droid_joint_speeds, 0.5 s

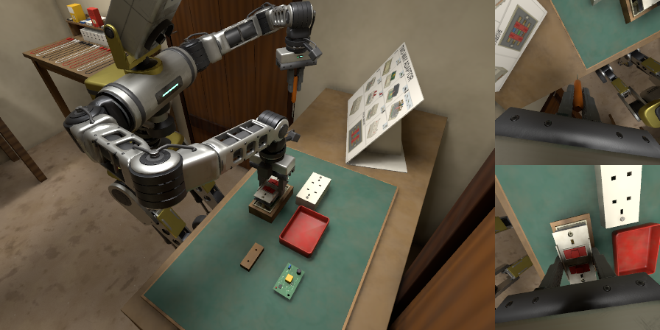R joints 98 23 -102 97 -84 80 -7, 434 -52 81, 1 1 -100, 99 -17 0, 51. L joints 108 55 -84 108 106 -106 4, 400 240 236, 0 1 -100, -79 -62 0, 15. Torso joints 366. Base. Camera 618 -555 668, -33 65 -68, 91 41 -5

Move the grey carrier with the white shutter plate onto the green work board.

[0.15, 0.27, 0.09, 0.24, 0.11, 0.15, -0.03, 0.63, 0.00, 0.00, 0.00, 0.00, 0.00, 0.00, 0.00, 1.00, 0.000, 0.000, 0.000, 0.000]
